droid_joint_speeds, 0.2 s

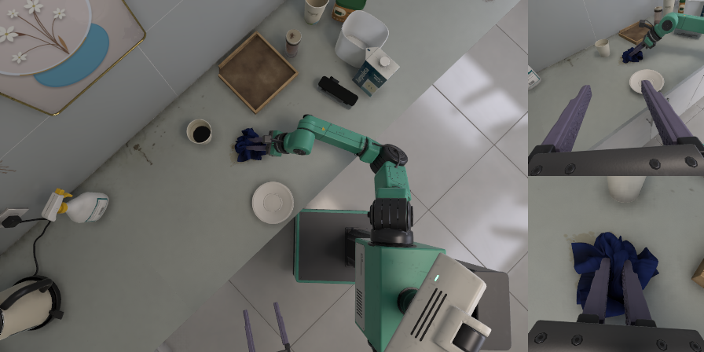R joints -26 38 36 106 -125 52 -12, 456 -431 24, 74 -9 -67, -13 -99 -1, 16. L joints 32 51 -9 117 -73 72 -39, 400 60 300, 25 -88 -40, -97 -24 -9, 69. Torso joints 748. Camera 401 -214 1148, 0 -9 -100, -100 -3 0

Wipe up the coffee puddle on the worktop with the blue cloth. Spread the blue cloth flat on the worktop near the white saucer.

[0.71, 0.36, -0.45, -0.76, 0.08, -0.05, -0.14, 0.85, 0.04, -0.01, -0.19, -0.06, -0.26, -0.15, 0.14, 0.18, 0.000]
